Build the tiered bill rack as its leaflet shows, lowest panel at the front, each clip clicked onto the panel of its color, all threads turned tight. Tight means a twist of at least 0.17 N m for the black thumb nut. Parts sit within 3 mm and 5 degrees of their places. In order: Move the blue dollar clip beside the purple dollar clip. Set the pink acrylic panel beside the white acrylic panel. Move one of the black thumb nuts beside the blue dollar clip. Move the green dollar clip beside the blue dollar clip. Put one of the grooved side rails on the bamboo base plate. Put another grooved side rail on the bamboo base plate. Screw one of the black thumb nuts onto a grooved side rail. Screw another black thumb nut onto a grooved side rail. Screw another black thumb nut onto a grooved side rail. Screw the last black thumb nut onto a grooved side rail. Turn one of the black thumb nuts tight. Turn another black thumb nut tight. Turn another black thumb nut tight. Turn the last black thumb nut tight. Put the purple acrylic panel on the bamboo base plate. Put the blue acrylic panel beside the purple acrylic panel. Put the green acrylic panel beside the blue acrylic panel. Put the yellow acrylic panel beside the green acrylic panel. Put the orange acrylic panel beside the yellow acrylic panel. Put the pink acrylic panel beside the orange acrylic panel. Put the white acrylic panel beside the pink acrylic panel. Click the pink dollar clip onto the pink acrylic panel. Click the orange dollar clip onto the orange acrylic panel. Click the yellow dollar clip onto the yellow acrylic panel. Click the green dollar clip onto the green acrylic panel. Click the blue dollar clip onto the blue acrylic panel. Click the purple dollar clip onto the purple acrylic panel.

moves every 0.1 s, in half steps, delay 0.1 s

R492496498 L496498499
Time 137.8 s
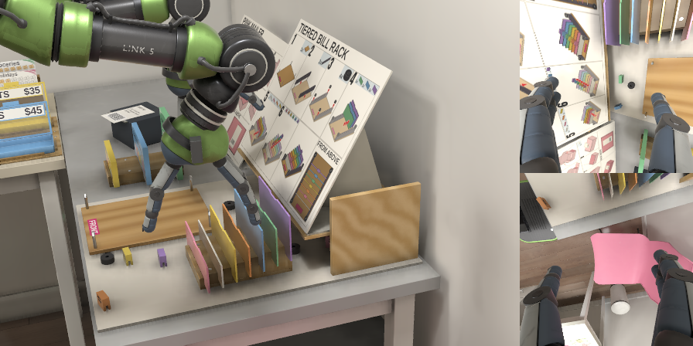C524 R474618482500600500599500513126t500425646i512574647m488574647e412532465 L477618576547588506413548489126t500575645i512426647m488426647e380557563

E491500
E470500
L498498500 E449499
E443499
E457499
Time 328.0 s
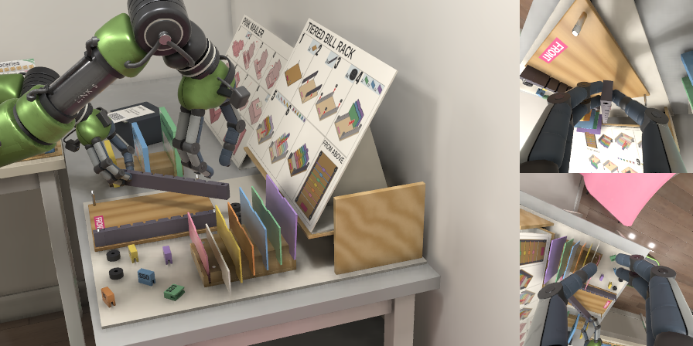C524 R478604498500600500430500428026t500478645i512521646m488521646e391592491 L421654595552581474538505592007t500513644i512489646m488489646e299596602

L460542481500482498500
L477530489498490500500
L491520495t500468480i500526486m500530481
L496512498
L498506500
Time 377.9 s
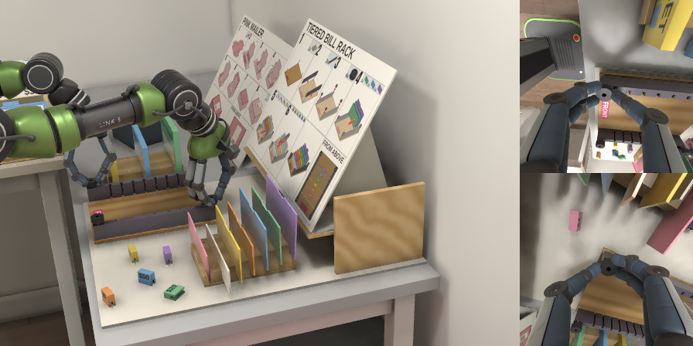C524 R470655576498600500429499429014t500485645i512515646m488518647e386594515 L405655603501598483597504526013t500515645i512485646m488484646e302600597

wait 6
L498502498
Re502488502 L498502498500500502500e504490500
Re504478502 Le504482500
R500502500e503468504 Le504470500
Re505462505 Le502466500
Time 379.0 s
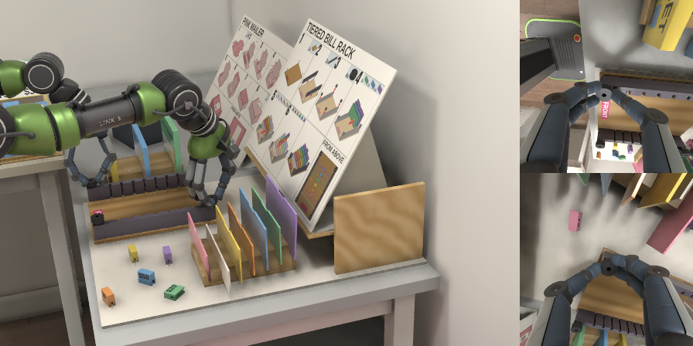C524 R470655576498600500429499430014t500485645i512515646m488518647e387592515 L405655603500598482597505525013t500515645i512485646m488483646e302598597

Re507454505 Le504460500
Re509450507 Le504454500
Re509444507 Le506452501
Re511442509 Le506452501
Re513442510 Le508452501
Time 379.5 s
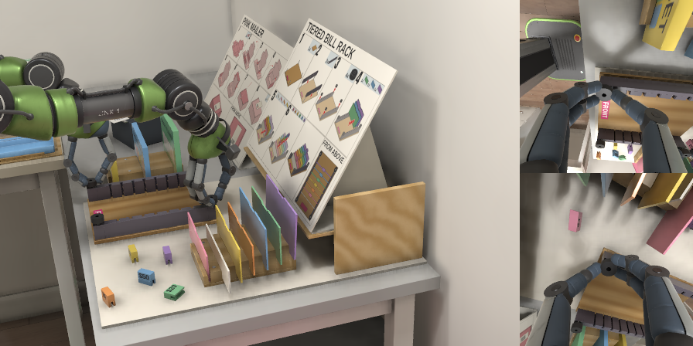C524 R470655576498600500429499430014t500485645i512515646m488518647e388583516 L405655603500598482597505525013t500515645i512485646m488484646e303590597

Re513446510 Le508456501
R498500500e513450510 Le508460501
Re513456510 L498500498e508466501
Re513464510 Le506472501
hold
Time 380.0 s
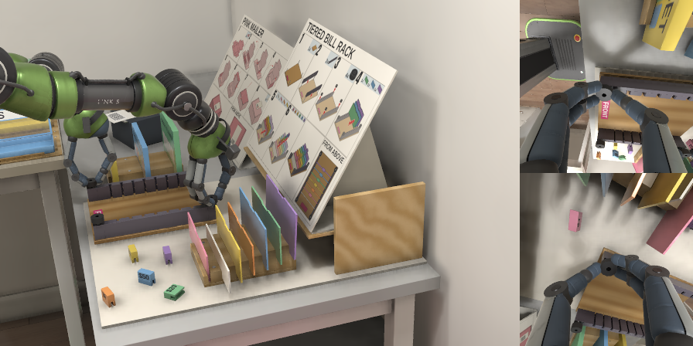C524 R470655576498600500429499429014t500485645i512515646m488518647e391570518 L405655603500598482597505525013t500515645i512485646m488484646e304579597

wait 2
Rt500512496i500490497m500486495 Lt500487495i500510496m500511496
Rt500505498i500496499m500494498 Lt500495498i500504498m500505498
Rt500499500i500501500m500501500 Lt500501500i500499500m500499500
Rt500498500i500502500m500502500 Lt500502500i500498500m500498500
Rt500497500i500503500m500503500 Lt500503500i500497500m500497500
R498500500t500496500i500504500m500503500 Lt500504500i500496500m500496500
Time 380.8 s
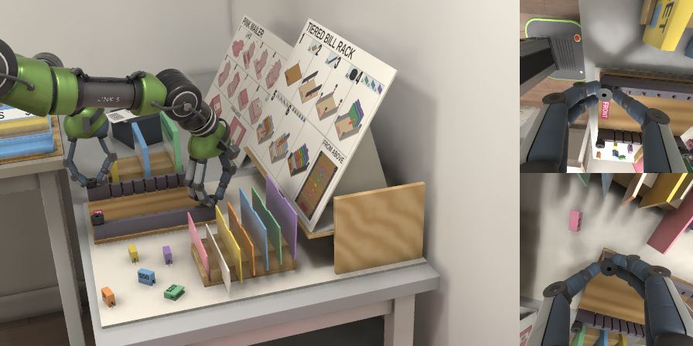C524 R470655576498600500429499429019t500483645i512518646m488520647e391569518 L405655603500598482597505526018t500517646i512483646m488481646e305578597

Rt500492500i500507500m500506500 Lt500508500i500492500m500493500
Ri500507500m500504500 Lm500495500
Ri500503500m500501499 Li500496500m500498500
hold
hold
R498492500 L498494500498498500500
